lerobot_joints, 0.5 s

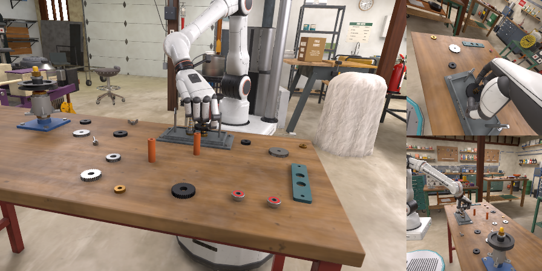R joints 11 0 121 26 68 -106, 497 58 49, -10 7 -99, 57 82 0, 30, tips 23 32 159, 23 102 160, 9 64 89, -14 60 80, -31 59 72. Torso joints 357. Base. Camera 1264 430 334, -84 -41 -35, -46 89 5
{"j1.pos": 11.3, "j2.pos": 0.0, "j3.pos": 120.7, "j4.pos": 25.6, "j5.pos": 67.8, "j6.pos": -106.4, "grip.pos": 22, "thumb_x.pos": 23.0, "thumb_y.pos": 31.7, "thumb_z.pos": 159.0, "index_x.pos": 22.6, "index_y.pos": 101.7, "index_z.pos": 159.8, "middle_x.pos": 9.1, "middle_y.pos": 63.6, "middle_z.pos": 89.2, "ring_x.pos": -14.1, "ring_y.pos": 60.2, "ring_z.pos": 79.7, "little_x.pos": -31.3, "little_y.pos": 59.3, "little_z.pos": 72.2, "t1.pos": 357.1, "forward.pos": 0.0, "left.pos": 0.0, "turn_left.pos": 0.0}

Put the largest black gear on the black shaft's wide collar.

{"j1.pos": 11.3, "j2.pos": 0.9, "j3.pos": 122.2, "j4.pos": 27.7, "j5.pos": 65.3, "j6.pos": -107.9, "grip.pos": 11, "thumb_x.pos": 24.3, "thumb_y.pos": 52.2, "thumb_z.pos": 152.1, "index_x.pos": 25.5, "index_y.pos": 81.7, "index_z.pos": 152.5, "middle_x.pos": 9.1, "middle_y.pos": 63.5, "middle_z.pos": 89.6, "ring_x.pos": -14.3, "ring_y.pos": 60.5, "ring_z.pos": 79.6, "little_x.pos": -30.8, "little_y.pos": 59.3, "little_z.pos": 72.1, "t1.pos": 357.1, "forward.pos": 0.0, "left.pos": -0.1, "turn_left.pos": 0.0}
